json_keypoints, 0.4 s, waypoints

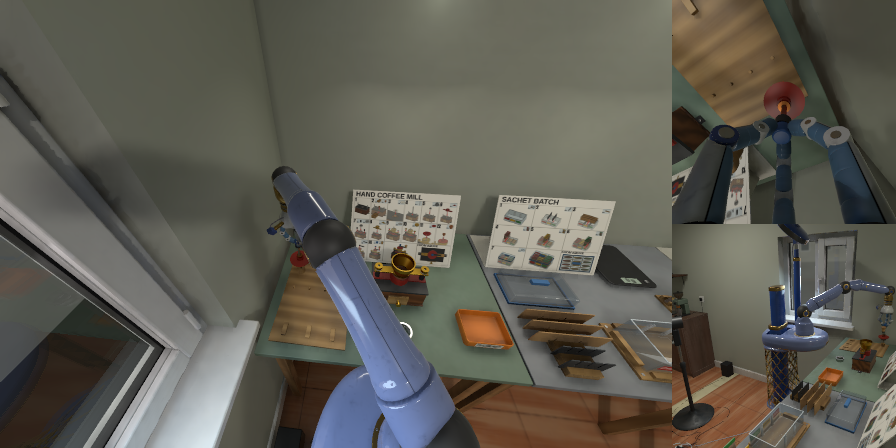R 602 291 186, 0 -3 -100, 91 41 -1, 14, tips 0 -17 146, 12 7 145, -12 7 145. Base. Head 0 42. Camera 24 151 783, 74 0 -67, 0 -100 0
{"arm": {"points": [602.2, 294.3, 305.9, 586.3, 284.0, 186.2, 617.3, 297.8, 185.7], "thumb": [0.0, -17.2, 145.8], "index": [11.8, 6.7, 144.8], "middle": [-12.4, 7.0, 145.5]}, "base": [0.0, 0.0, 0.000], "head": [0.000, 0.731]}

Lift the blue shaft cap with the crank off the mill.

{"arm": {"points": [600.7, 294.9, 297.7, 586.2, 285.1, 178.0, 614.5, 297.7, 177.6], "thumb": [-1.0, 7.8, 130.8], "index": [-11.2, -10.3, 126.8], "middle": [14.3, -10.8, 124.6]}, "base": [0.1, 0.1, 0.000], "head": [-0.001, 0.730]}
